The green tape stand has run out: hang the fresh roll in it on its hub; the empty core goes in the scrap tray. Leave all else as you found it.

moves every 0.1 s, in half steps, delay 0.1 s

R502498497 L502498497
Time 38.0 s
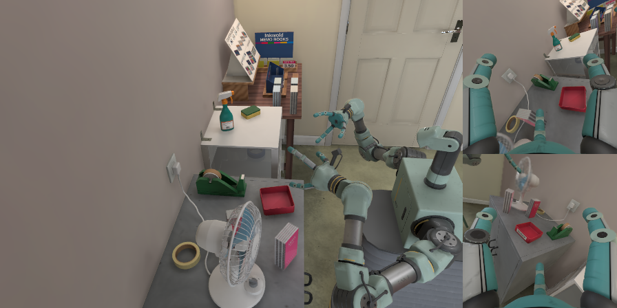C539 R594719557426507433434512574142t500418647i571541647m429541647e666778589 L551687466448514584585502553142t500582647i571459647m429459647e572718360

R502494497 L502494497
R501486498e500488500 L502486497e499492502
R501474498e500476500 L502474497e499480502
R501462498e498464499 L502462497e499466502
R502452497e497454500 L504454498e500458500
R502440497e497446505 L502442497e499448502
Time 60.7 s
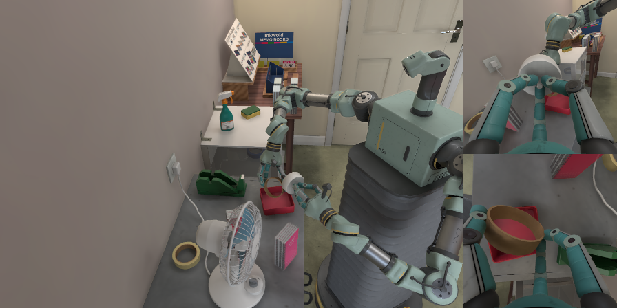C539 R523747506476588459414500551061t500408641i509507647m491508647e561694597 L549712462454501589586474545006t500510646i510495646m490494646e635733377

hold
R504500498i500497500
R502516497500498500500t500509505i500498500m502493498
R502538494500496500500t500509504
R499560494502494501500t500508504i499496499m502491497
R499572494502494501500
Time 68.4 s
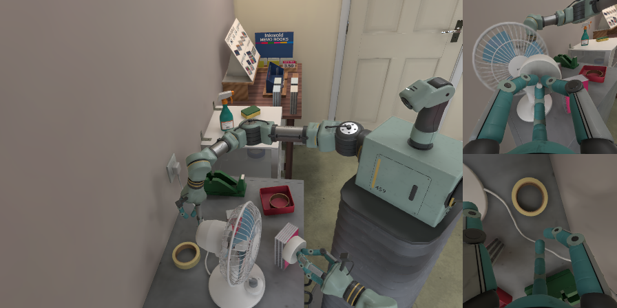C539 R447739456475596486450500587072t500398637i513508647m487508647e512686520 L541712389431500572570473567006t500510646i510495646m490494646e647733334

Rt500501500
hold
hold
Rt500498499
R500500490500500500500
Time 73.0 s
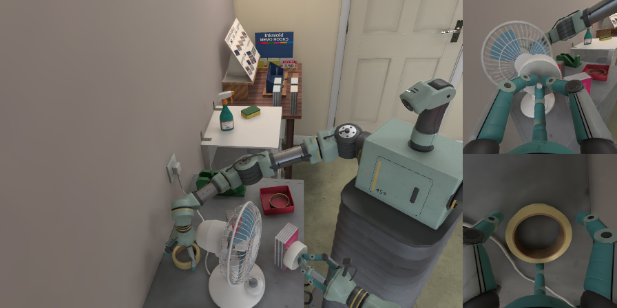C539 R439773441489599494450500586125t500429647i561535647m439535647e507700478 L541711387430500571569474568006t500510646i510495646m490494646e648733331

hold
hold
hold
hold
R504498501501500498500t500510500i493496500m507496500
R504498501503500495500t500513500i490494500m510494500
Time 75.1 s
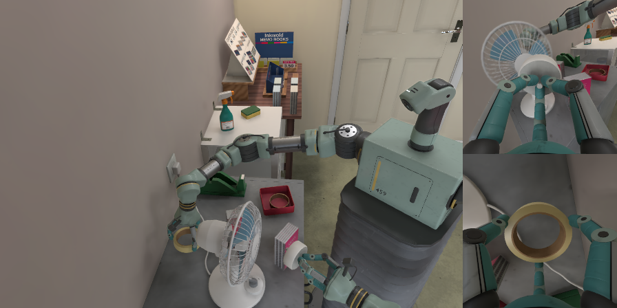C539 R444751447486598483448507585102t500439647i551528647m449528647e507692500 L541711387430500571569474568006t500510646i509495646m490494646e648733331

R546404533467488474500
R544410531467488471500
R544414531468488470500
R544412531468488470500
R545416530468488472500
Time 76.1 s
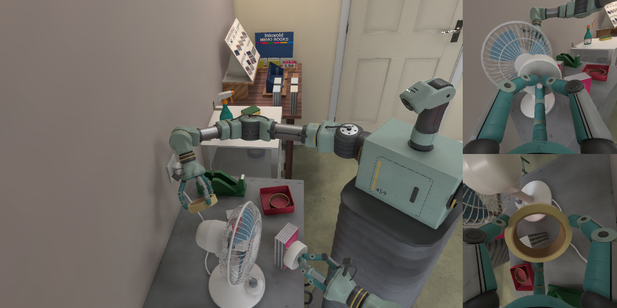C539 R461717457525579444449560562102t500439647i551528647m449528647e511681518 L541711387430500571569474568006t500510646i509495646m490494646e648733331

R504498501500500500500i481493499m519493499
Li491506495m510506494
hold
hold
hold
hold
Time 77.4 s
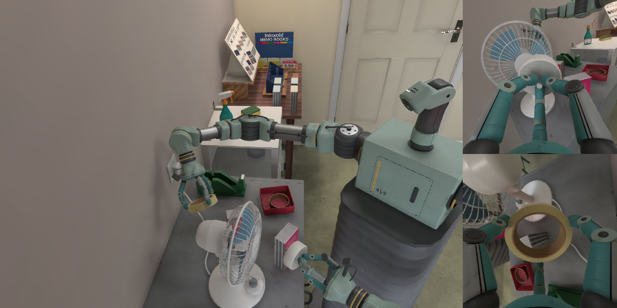C539 R461717458525579444449560562102t500439647i551528647m449528647e511681518 L541712387430500571569474568006t500510646i510495646m490494646e648733331

B462488455
B451485443
B447484439
B451484443
B462488455
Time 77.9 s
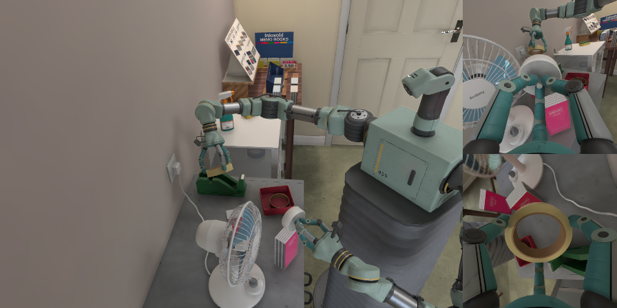C539 R478717509514579440461560570102t500439647i551528647m449528647e535681555 L545711425444500583580474555006t500510646i510495646m490494646e641733347

B478493474
hold
hold
hold
hold
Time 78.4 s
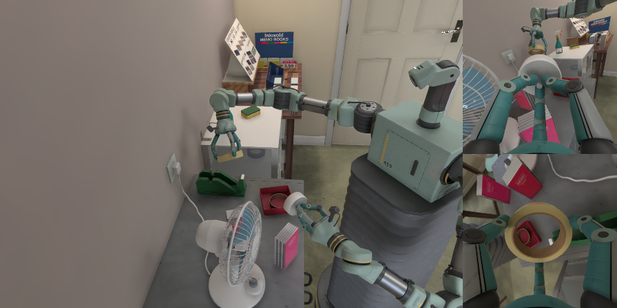C539 R486717522511579440465559572102t500439647i551528647m449528647e548681571 L547712435448500586583473550006t500510646i510495646m490494646e638734357

hold
hold
hold
hold
hold
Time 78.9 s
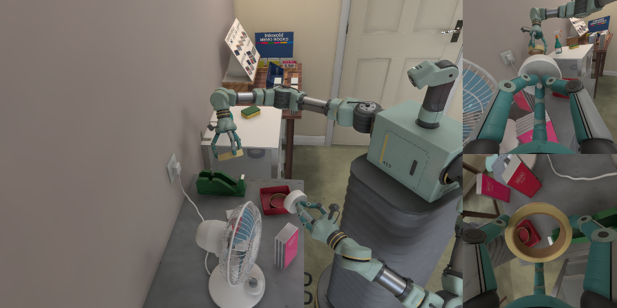C539 R487717526511579440465560572102t500439647i551528647m449528647e549681572 L548711438449500586583474549006t500510646i510495646m490494646e638733357

hold
hold
R513492495492498497500 L499494512
R522490483483496493500 L493492520
R530486468473494486500 L485492528
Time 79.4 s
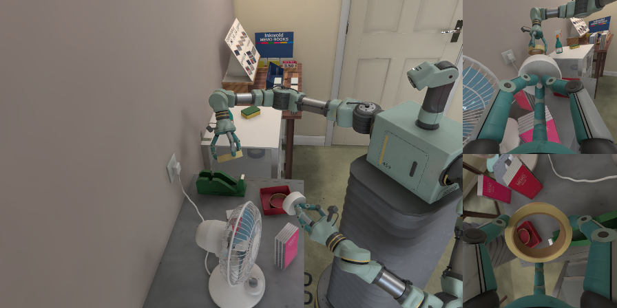C539 R486717523512578438466562571102t500439647i551528647m449528647e549681571 L546711437449500586583474549006t500510646i510495646m490494646e638733357

R535486458467494481500 L477492533
R536484452461492479500 L469492540
R536484452461492479500 L465490546
R539482452461492479500 L463488552
R541482453461492479500 L463488552
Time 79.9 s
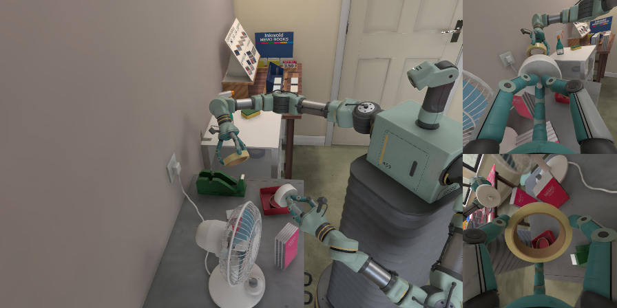C539 R494714514526556421473583549102t500439647i551528647m449528647e549685571 L539710446449500586583474549006t500510646i510495646m490494646e629733362

R544482453461492479500 L464488553
R542484451461492479500 L464488553
R540484450461492479500 L463488552
R540484450461492479500i481494499m520494499 L464488550
R546484442461492479500 L467490546
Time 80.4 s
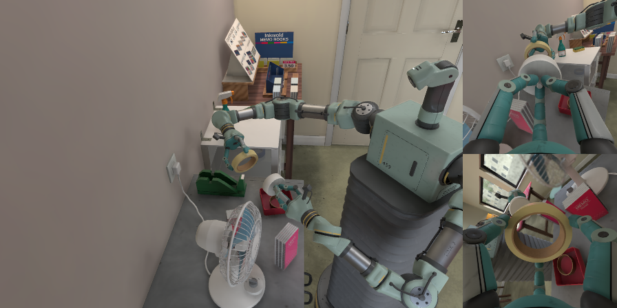C539 R501710504536527411484596523102t500439647i551528647m449528647e550693570 L531708458449500586583474549006t500510646i510495646m490494646e618731370

R552486434464492482500 L473490542499500502500
R552488431473494486500 L478492531
R544492438484498491500 L485492524
R529494459 L492494514
R517496480
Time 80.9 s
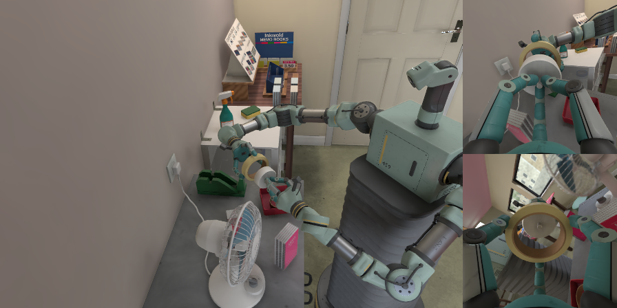C539 R512707489543500410496600498102t500440647i551529646m449529647e552702570 L524707467449500586583474549006t500510646i510495646m490494646e610728378

hold
hold
Li490505495
hold
hold
R507498493
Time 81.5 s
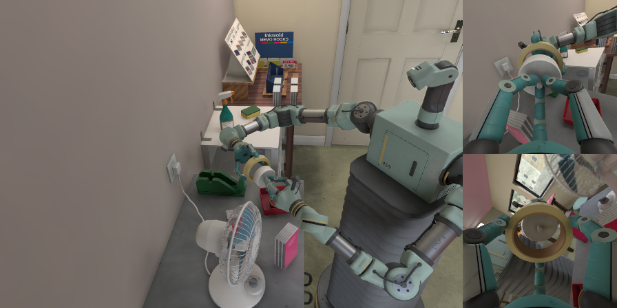C539 R512707487543499410496600497102t500440647i551529646m449529647e552702570 L524707467449500586583474549006t500510646i510495646m490494646e609728378

R510498485
R512498479
R512498479497500500500
R514498480
R514498483
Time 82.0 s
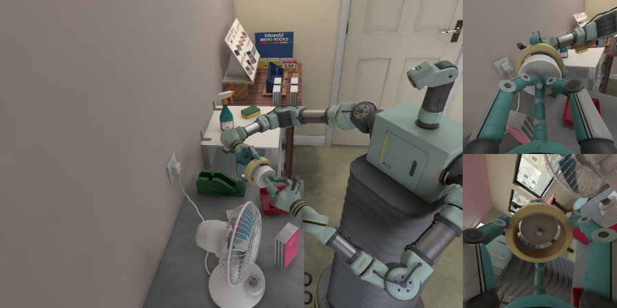C539 R514707484543499409496600497102t500440647i551529646m449529647e552703570 L524707467449500586583474549006t500510646i510495646m490494646e609728378

R513496485
R513496485
R513496485
R516496482i480494499m519492499
R516496482
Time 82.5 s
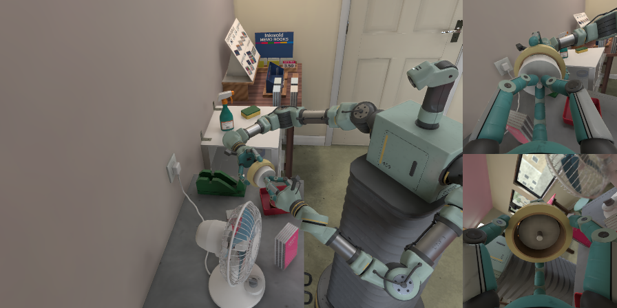C539 R516707481543498410496600496102t500440647i551529646m449529647e552704570 L524707467449500586583474549006t500510646i510495646m490494646e609728378

R517498480
R514496480
R514496480
hold
hold
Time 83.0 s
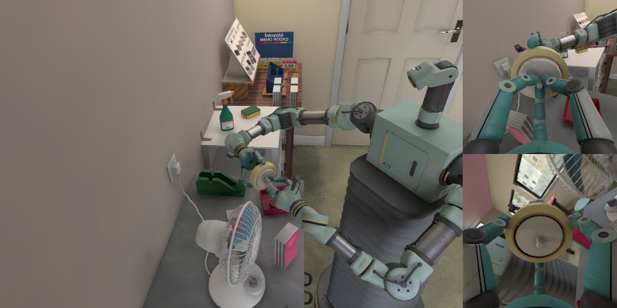C539 R518707476543498409496600496102t500440647i551529646m449528647e552705569 L524707467449500586583474549006t500510646i510495646m490494646e609728378

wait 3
Rt500506501i485495500m515495500
Rt500502500i495498500m505498500
Rt500499500i501500500m499500500
Rt500498500i502501500m498501500
Rt500497500i502502500m498501500
Rt500495500i503502500m497502500
Rt500489499i510506500m490506500
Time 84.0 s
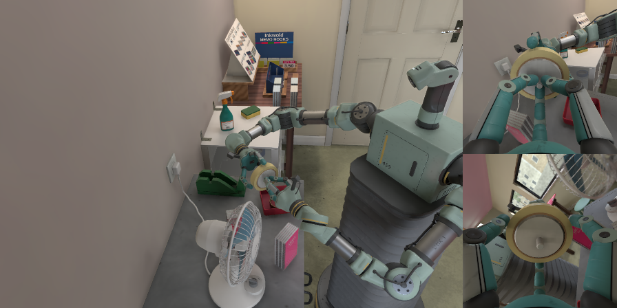C539 R518707476542498409496600496107t500438647i553530646m446530647e552705569 L524707467449500586583474549006t500510646i510494646m490494646e609728378

Rt500489499i511506500m489507500
Rm492505500
hold
Li490506494m510505494
hold
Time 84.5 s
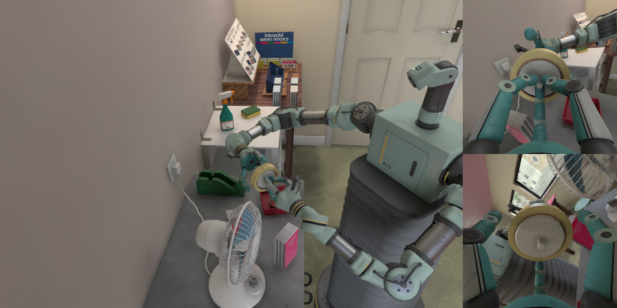C539 R518707476542498409496600496132t500426646i564537647m435537647e552705569 L524707467449500586583474549006t500510646i509494646m490494646e609728378

hold
hold
hold
R500498507
R494498515
R490496525
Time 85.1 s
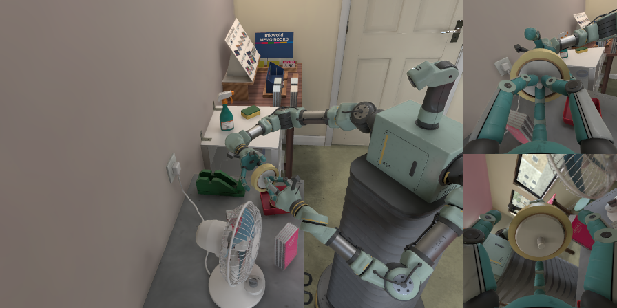C539 R518707477542498409496600496133t500425646i564537647m435537647e552705569 L524707467449500586583474549006t500510646i509495646m490494646e609728378

R487496528
R484496533
R483496534
R488496523e492490494
hold
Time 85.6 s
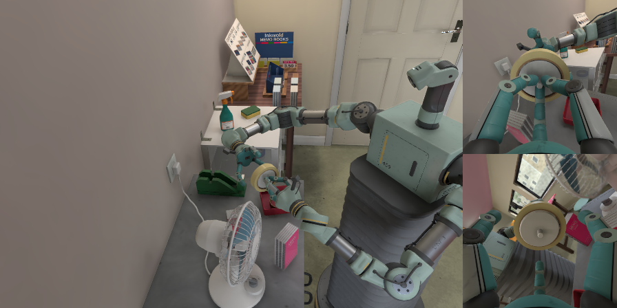C539 R514707484542498409496600496133t500425646i564537647m435537647e552704570 L524707467449500586583474549006t500510646i509495646m490494646e609728378

hold
hold
R504486501508500506500t500505500i496498500m504499500
R504476505515500510500t500513500i489494500m510495500
R504462508524500517500m510495500
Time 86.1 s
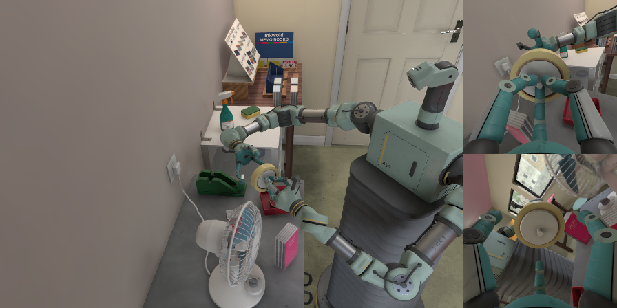C539 R513707485542501409495600499128t500428646i562536647m437536647e552702570 L524707467449500586583474549006t500510646i509495646m490494646e609728378

R506456509531500522500t500508500i490494500m510494500
R505450511534502524500t500504500i490494500m510494500
R505450511536502526500t500504500i490494500m510494500
R503450510536502526500t500505500i490494500m510494500
R503450510536502526500t500507500i490494500m510494500
